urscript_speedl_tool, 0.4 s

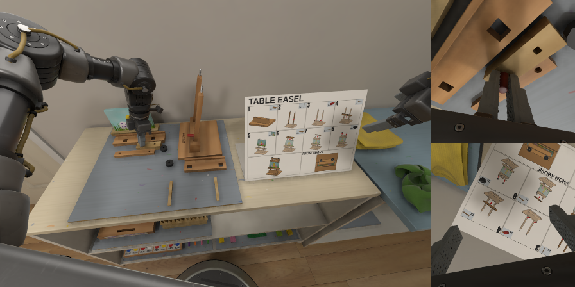R 430 245 339, 9 82 57, -73 44 -52, 110. L -309 493 471, -22 96 -16, 59 0 -81, 11. Camera 1300, 0 73 68, 100 0 0

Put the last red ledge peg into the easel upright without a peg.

speedl(in_tool([0.000, 0.000, 0.000, 0.00, 0.00, 0.00]), a=5) # right
rq_move(0) # right
speedl(in_tool([0.010, 0.035, -0.139, -0.08, 0.29, 0.21]), a=5) # left
rq_move(254) # left
